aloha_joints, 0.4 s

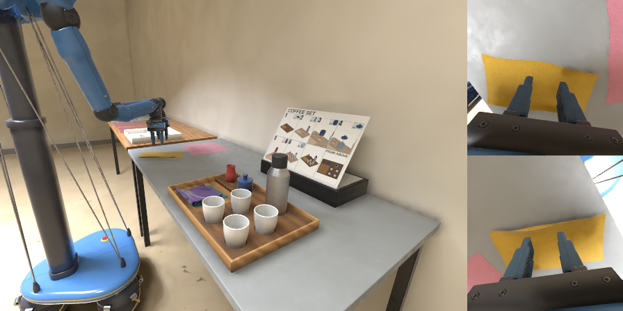R joints -35 13 84 0 -98 -27, 442 32 901, -1 -1 -100, -88 47 0, 40. L joints -9 12 87 0 -98 -110, 504 145 902, 1 0 -100, 88 -48 1, 40. Torso joints 798. Base. Camera 106 -1315 1233, 53 80 -30, 84 -55 2
[-0.163, 0.202, 1.521, 0.002, -1.716, -1.911, 0.42, -0.602, 0.235, 1.474, -0.004, -1.717, -0.478, 0.42, 0.798, 0.000, 0.000, 0.000]

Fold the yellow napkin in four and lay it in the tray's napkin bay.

[-0.198, 0.184, 1.396, 0.002, -1.574, -1.877, 0.42, -0.613, 0.250, 1.305, -0.002, -1.556, -0.457, 0.42, 0.798, 0.000, 0.000, 0.000]
